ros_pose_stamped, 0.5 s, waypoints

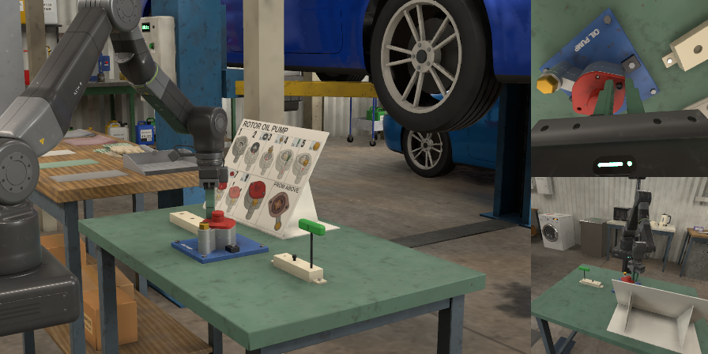R 596 208 884, 0 0 -100, 48 88 0, 16. Base. Camera -172 -1338 1298, 51 84 -19, 86 -52 -1
pose: {position: {x: 0.5962, y: 0.2081, z: 0.8842}, orientation: {x: 0.249, y: 0.969, z: -0.002, w: 0.000}}
gripper: {position: 0.0156}
base: {forward: 0.0000, left: 0.0000, turn_left: 0.000}

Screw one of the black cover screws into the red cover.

pose: {position: {x: 0.5966, y: 0.2080, z: 0.8836}, orientation: {x: -0.275, y: 0.961, z: -0.002, w: 0.000}}
base: {forward: 0.0000, left: 0.0001, turn_left: 0.000}
